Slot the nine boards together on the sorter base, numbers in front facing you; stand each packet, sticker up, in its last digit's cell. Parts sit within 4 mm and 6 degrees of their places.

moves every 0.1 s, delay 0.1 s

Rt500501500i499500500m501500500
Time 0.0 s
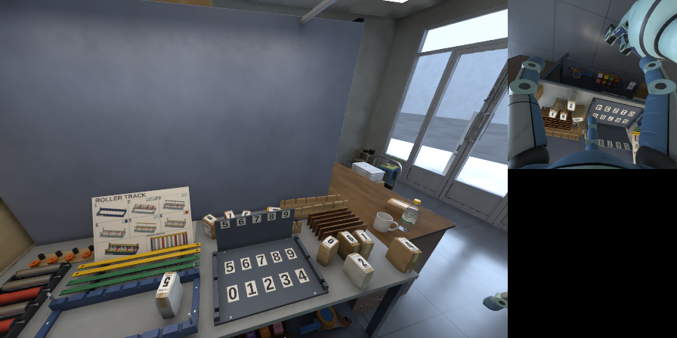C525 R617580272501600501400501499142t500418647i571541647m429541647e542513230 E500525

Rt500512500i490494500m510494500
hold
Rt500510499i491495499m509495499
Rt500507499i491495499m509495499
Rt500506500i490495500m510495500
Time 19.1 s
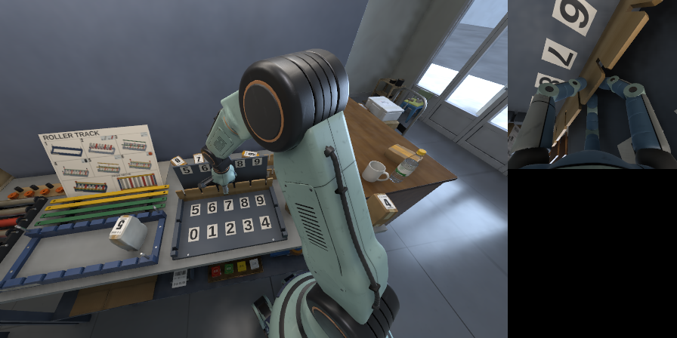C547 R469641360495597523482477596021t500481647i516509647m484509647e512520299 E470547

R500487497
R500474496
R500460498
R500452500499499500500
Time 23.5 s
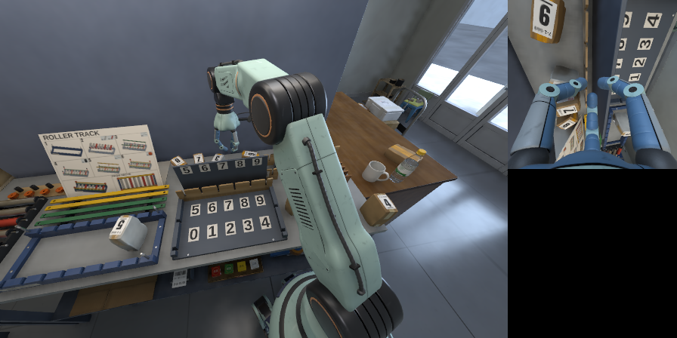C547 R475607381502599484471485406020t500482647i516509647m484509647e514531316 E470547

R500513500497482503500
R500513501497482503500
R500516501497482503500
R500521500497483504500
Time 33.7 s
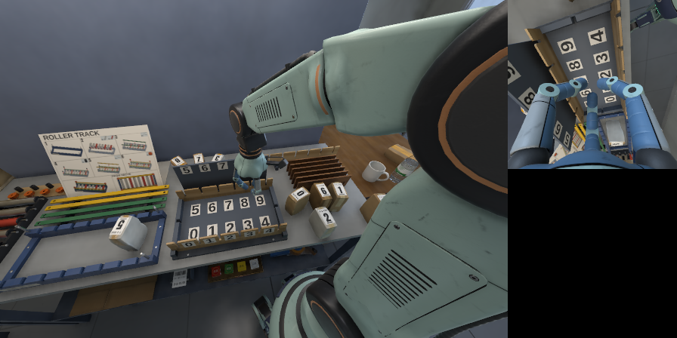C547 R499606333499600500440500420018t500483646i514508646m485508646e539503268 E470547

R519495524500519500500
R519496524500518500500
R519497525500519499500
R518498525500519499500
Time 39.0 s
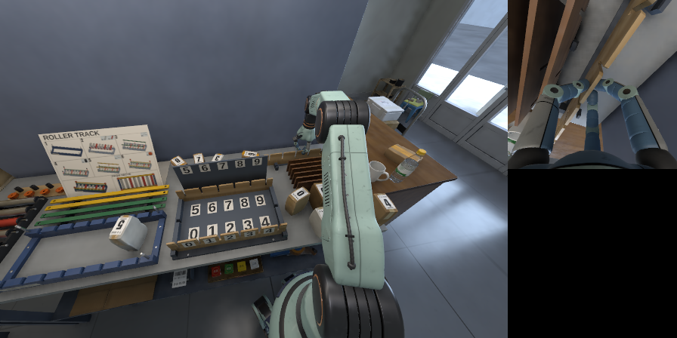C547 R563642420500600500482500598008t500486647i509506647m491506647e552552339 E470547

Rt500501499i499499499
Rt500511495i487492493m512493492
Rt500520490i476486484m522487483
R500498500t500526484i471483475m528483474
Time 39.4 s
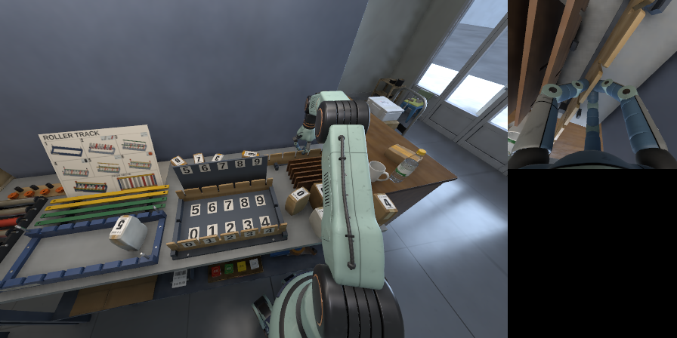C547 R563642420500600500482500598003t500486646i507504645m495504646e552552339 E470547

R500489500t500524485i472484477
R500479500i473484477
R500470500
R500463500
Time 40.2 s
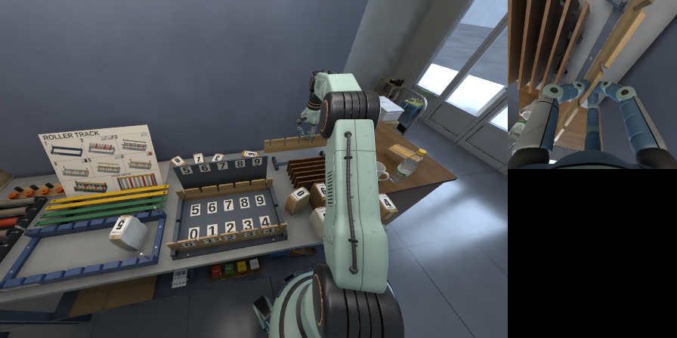C547 R563616419500600500482500598001t500488646i505504645m495504645e552545335 E470547

R483454485
R476460478
R469467472
R466474469
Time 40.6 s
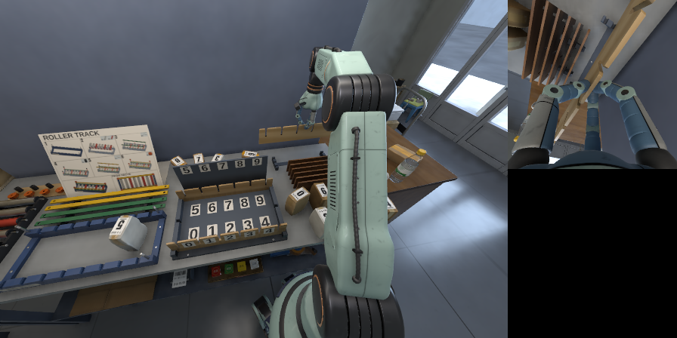C547 R555597412499600501482499598001t500488646i505504645m495504645e548534327 E470547

R464482467499500501500
R463487466
R462491465
R462494464
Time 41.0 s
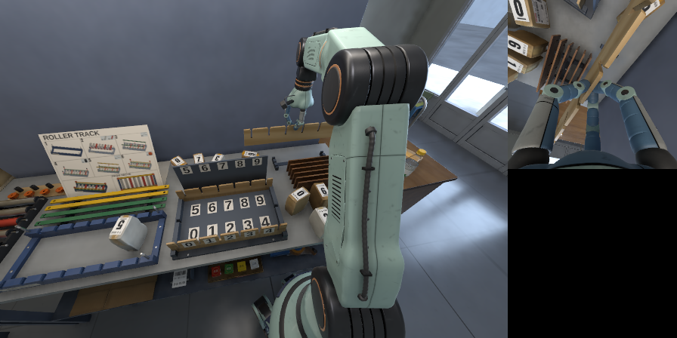C547 R539590397499600500482499598001t500488646i505504645m495504645e541521312 E470547

R462497465
R461498465
R461500464499500501500
R462502465
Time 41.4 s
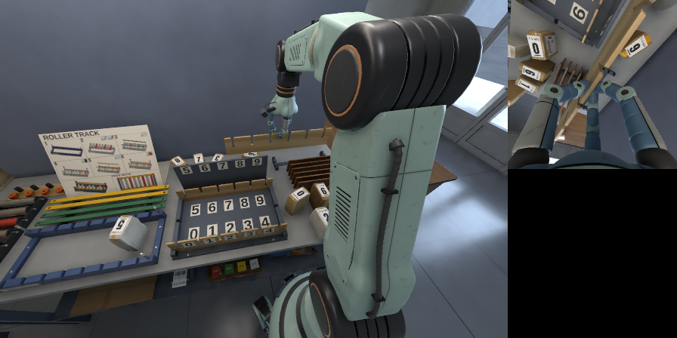C547 R522589381499600500482499598001t500488646i505504645m495504645e536512298 E470547

R462504465
R462505465
R462506465
R462509465
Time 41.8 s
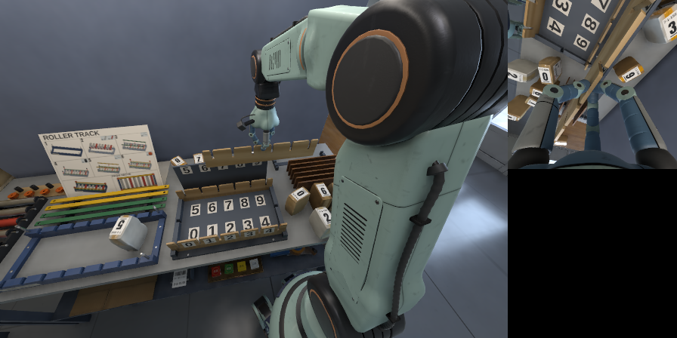C547 R505591365498600500482500598001t500488646i505504645m495504645e534508287 E470547

R464512466
R464515467499500502500
R465519467
R467523469500500501500
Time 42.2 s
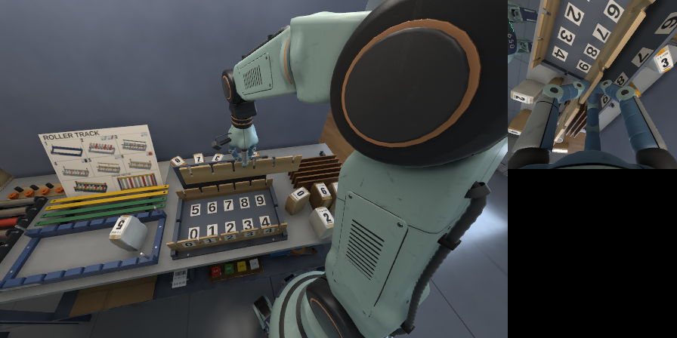C547 R487599347497600499482500598001t500488646i505504645m495504645e532506279 E470547

R470529472
R473536475
R480542481
R486545486
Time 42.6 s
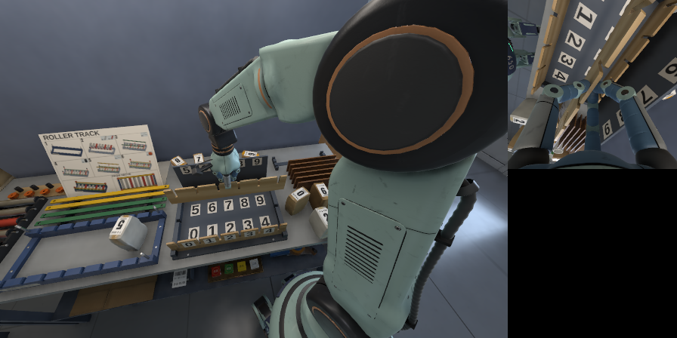C547 R477612337497600500482500598001t500488646i505504645m495504645e529507280 E470547

R493540493
R497530497
R500517499500500501500
hold
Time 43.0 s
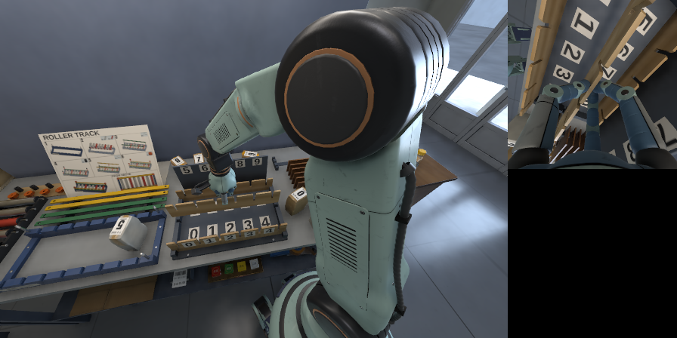C547 R474628334497600499482500598001t500488646i505504645m495504645e522510286 E470547

hold
hold
R500505501499500501500
R501511501498500502500
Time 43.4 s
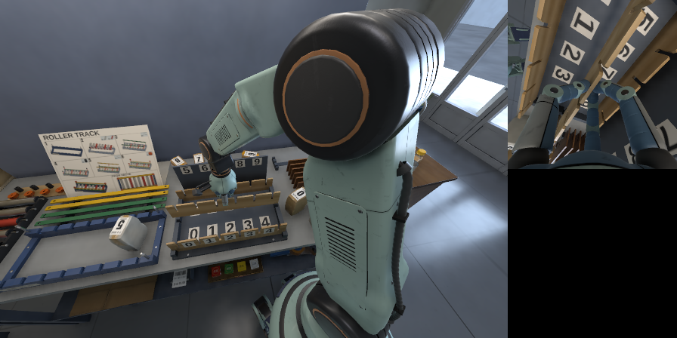C547 R474628334496600499482500598001t500488646i505504645m495504645e522510287 E470547

R501514500498500501500
R500514500
R501512500
R503510500
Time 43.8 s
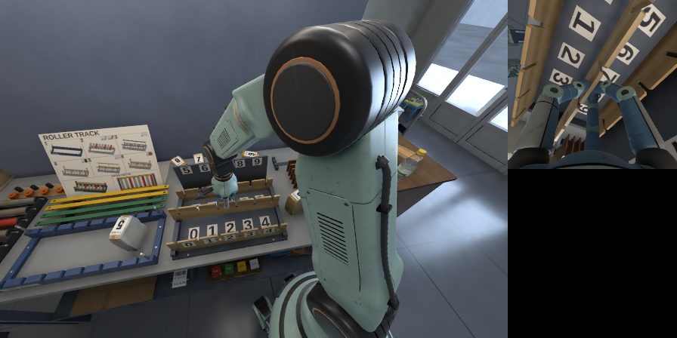C547 R474634334495600497482502598001t500488646i505504645m495504645e520512290 E470547

R502509500500500499500
R499510500501500498500
R497511500501500497500
R497510499500500497500
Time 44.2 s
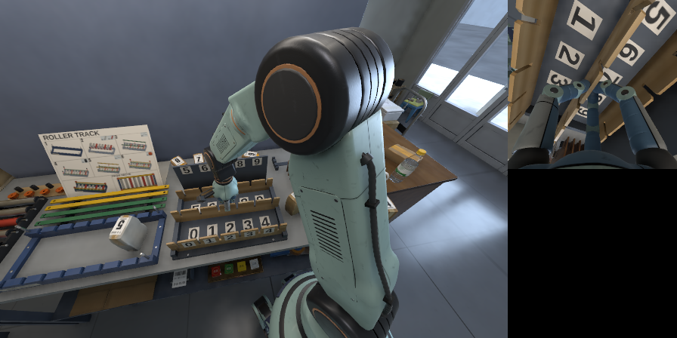C547 R474639335497600498482502598000t500488646i505504645m495504645e518514292 E470547

R498506499
hold
hold
Rt500518490i479487484m521487483
R500499501t500506497i492495495m508495495
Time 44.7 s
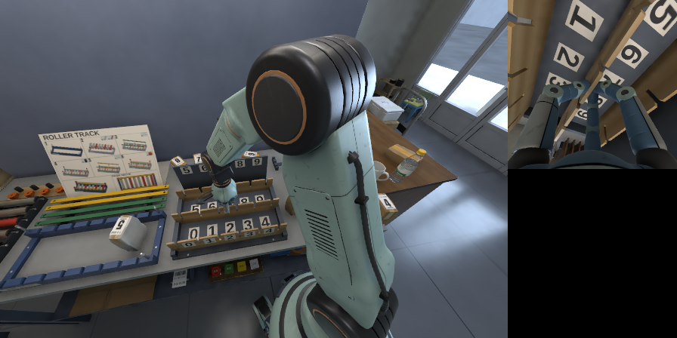C547 R474641334499600498482502598001t500488646i505504645m495504645e515516294 E470547

Rt500499500i501500500m499500500
R500499500t500497500i502502500m497501500
Rt500496500i504502500m496502500
Rt500495499i506503500m493504500
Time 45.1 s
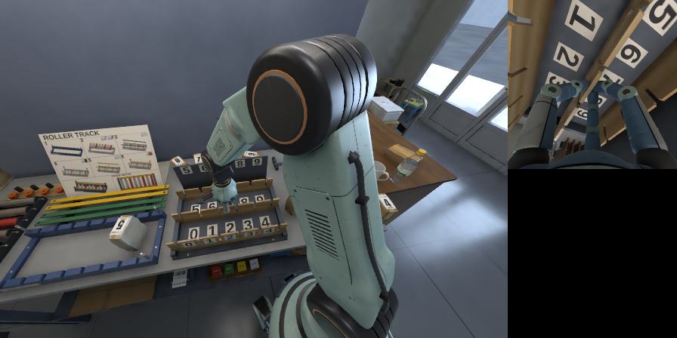C547 R474641334499600498482502598007t500484647i507505645m493505646e515515293 E470547

Rt500496500i506503501m493503500
Rt500501500i505502501
Rt500502501
Ri502501501
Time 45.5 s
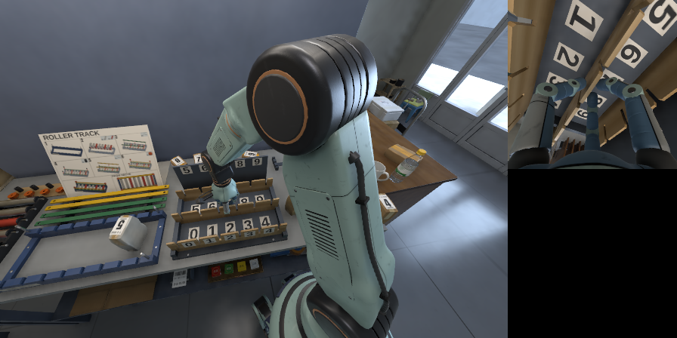C547 R474641334499600498482502598018t500482646i513508646m486508646e515515293 E470547

hold
R500490500m499500501
R501478500
R506470502
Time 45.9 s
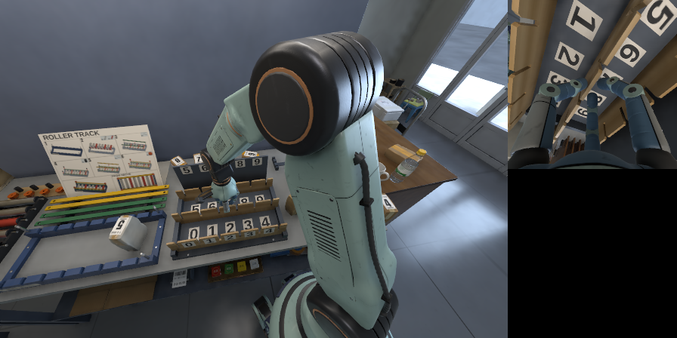C547 R474638334499600498482502598019t500483647i515509647m485509646e516515292 E470547

R512468505
R523472509
R534477513
R543484517499500499500
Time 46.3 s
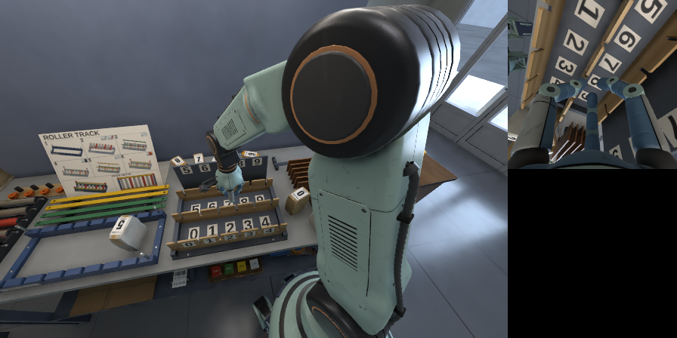C547 R484624338498600498482502598019t500483647i515509647m485509647e526509285 E470547

R547491521
R548496524499500499500
R547500525
R546503526
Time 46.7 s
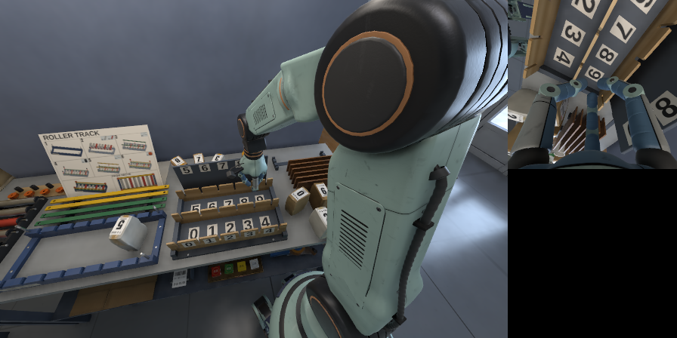C547 R502621347499600496482503598019t500483647i515509647m485509647e531508285 E470547

R545506528499500499500
R544507530
R543507532
R541507533
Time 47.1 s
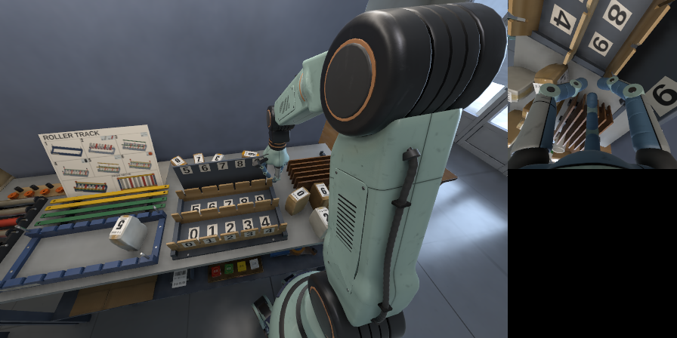C547 R521623360499600495482505598019t500483647i515509647m485509647e534510293 E470547

R541508535500500499500
R540508537
R539508538500500499500
R536508538500500499500
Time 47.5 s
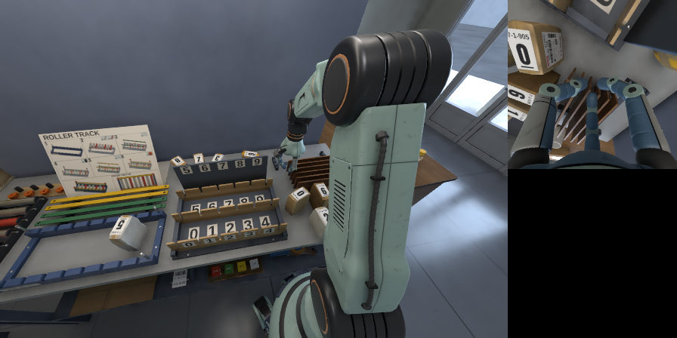C547 R539626376499600494482506598019t500483647i515509647m485509647e539516305 E470547

R535508540500500499500
R533509541500500499500
R532509542500500499500
R527509537
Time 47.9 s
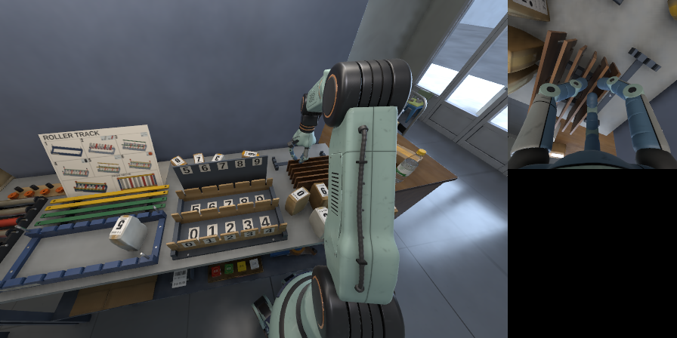C547 R554630393500600493482507598019t500483647i515509647m485509647e545527320 E470547

R521510530
R511507517
R504503506
hold
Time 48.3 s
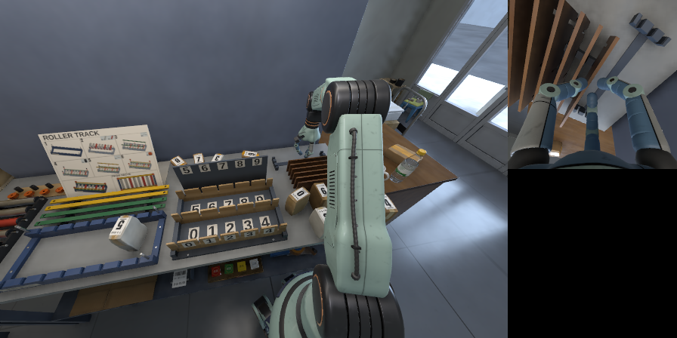C547 R562633404501600493482507598019t500483647i515509647m485509647e550537329 E470547

hold
hold
R501507500
R503514500499500499500
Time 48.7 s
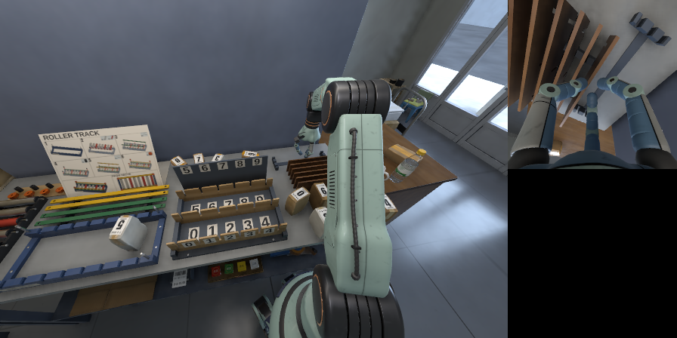C547 R562633404501600494482507598019t500483647i515509647m485509647e550537330 E470547

R503516500
R501514500
R500513499
R500510500
